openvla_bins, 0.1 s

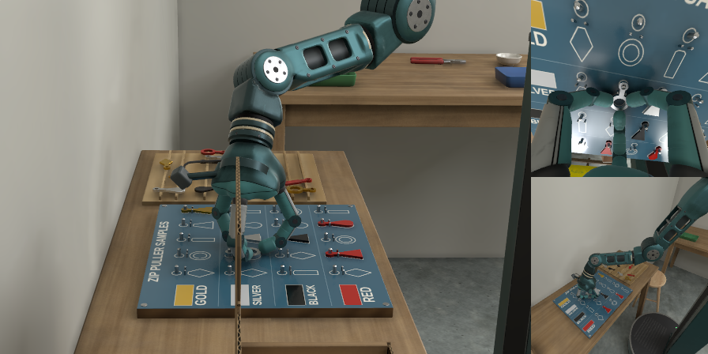R -20 106 1181, 1 94 33, 29 -32 90, 22, tips 0 -19 137, 17 10 137, -17 10 137. Base. Camera 1302, 2 -95 -33

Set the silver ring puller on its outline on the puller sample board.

128 128 128 128 128 128 41 128 127 128 129 128 128 127 129 128 128 128 128
